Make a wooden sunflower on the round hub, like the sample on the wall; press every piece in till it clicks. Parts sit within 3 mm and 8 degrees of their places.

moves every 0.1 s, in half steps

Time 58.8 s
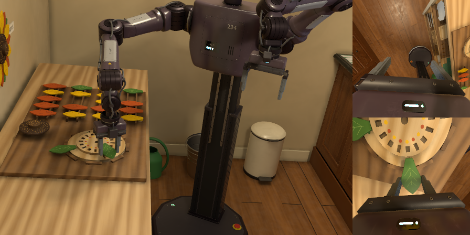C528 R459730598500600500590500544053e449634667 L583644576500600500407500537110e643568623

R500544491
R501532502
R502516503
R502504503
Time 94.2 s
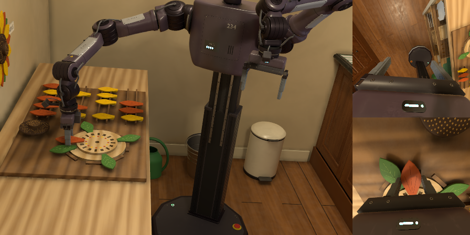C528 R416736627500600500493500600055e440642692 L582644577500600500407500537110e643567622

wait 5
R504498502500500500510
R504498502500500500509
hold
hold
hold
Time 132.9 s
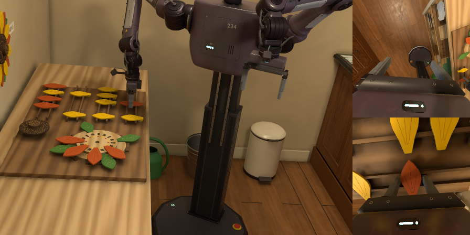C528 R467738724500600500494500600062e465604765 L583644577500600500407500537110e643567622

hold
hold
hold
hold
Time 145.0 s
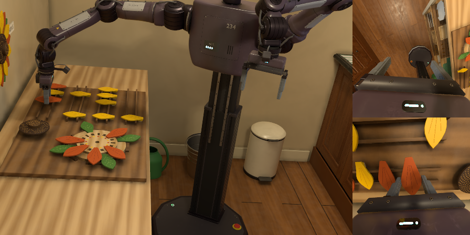C528 R378728695500600500516500401055e438626725 L582644577500600500407500537110e643568622

R583466444500438500500
R588486441500422500500
R589498438502414499500
R587500439501412497500
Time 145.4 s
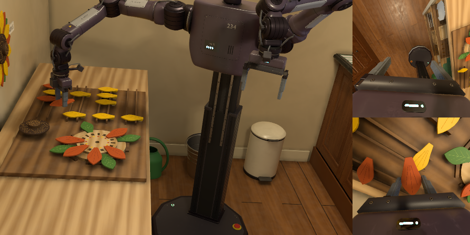C528 R397725682499600500570501428055e440623733 L583644577500600500407500537110e643567622

R587498439499414498500
R590496440499414498500
R590496440500412500500
R588498441500412500500
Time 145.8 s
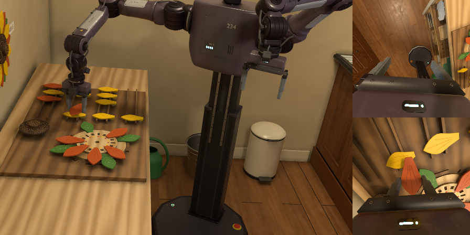C528 R417725669500600500599500487055e440623732 L582644577500600500407500537110e643567622

R588498441500414500500
R589498438500414500500
R589498438500414500500e485506449
R588496441499414498500e487504441
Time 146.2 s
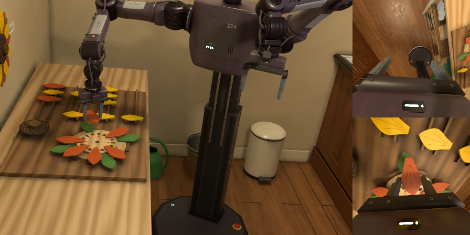C528 R436725655500600500586500551055e438625724 L582644577500600500407500537110e643567622

R587496439500412500500
R588498441500412500500
R588496441500414500500
R588498441500416500500
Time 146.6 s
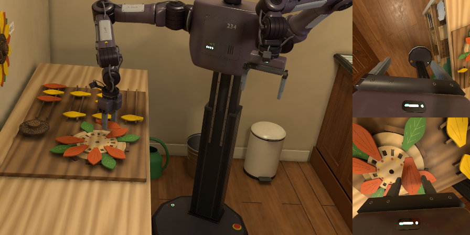C528 R455724642500600500535500594055e436627709 L582644577500600500407500537110e643567622

R583500444500426500500e503504416
R573504450500440500500
R556518461500460500500
R539532476499480498500
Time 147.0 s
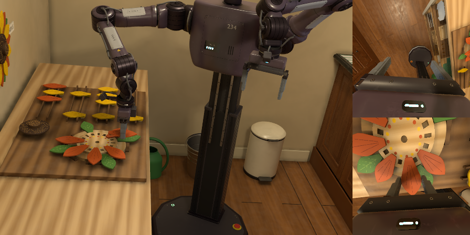C528 R470728632500600501496499600055e438629693 L583644576500600500407500537110e643568623

R522534490
R506530499
R501518502498500501500
hold
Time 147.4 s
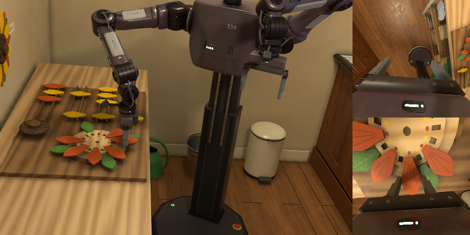C528 R471733631500600500494500600055e439632689 L583644577500600500407500537110e643568623

hold
hold
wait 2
R500498504
hold
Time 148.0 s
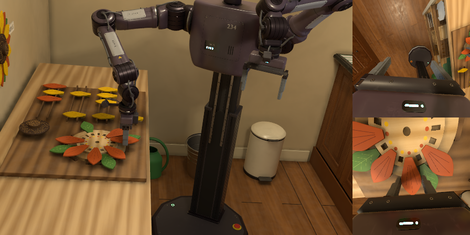C528 R471733631500600500494500600055e439632690 L583644576500600500407500537110e643568623

R499498503
hold
hold
R503502501
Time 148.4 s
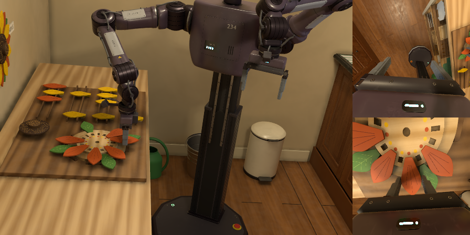C528 R471733631500600500494500600055e439632690 L583644576500600500407500537110e643568623

R504506502
R502510503
R501510502
R501510502
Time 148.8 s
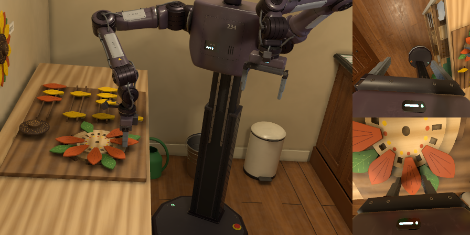C528 R471735631500600500494500600055e439633689 L583644577500600500407500537110e643568623

R501508502
R501506502
hold
hold
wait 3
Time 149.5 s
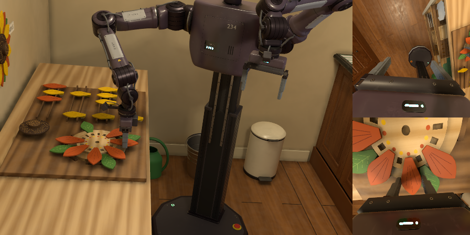C528 R471736631500600500494500600055e439633689 L583644577500600500407500537110e643568623

hold
hold
R501502502501500502510
R501502502501500502509
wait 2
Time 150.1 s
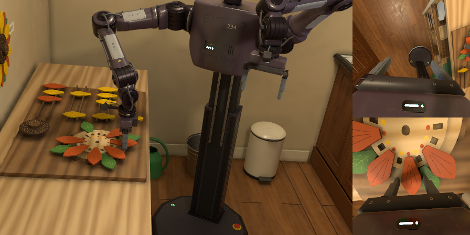C528 R471737631500600500494500600065e439633689 L583644576500600500407500537110e643568623

hold
hold
R501488502
R498472501
